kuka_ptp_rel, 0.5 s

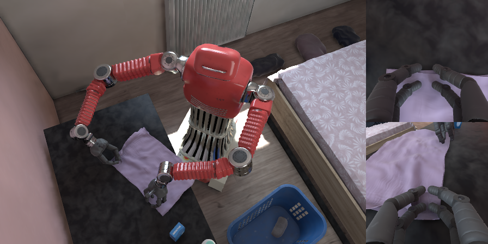R joints 73 61 -67 76 130 -75 5, 577 -312 769, 3 79 -61, 100 -4 0, 3, tips 19 -9 147, 18 9 146, -18 10 147, -18 -9 147. L joints 105 8 -105 75 -104 61 -35, 678 -45 764, 40 -13 -91, -32 -95 0, 19, tips 18 18 146, 18 -18 147, -18 -18 146, -18 17 146. Torso joints 268. Camera 992 244 2355, -43 -19 -88, -43 90 2

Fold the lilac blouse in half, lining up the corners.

R: PTP_REL {A1 -0.33, A2 0.47, A3 0.27, A4 -0.58, A5 0.26, A6 -0.69, A7 -0.85}
R: GRIP(2.5)
L: PTP_REL {A1 0.03, A2 0.91, A3 0.01, A4 0.34, A5 0.08, A6 -0.16, A7 -0.60}
L: GRIP(19.5)
L: SET_middle({middle_x 0.0, middle_y -1.1, middle_z 0.7})
L: SET_ring({ring_x 0.0, ring_y 1.7, ring_z 0.1})
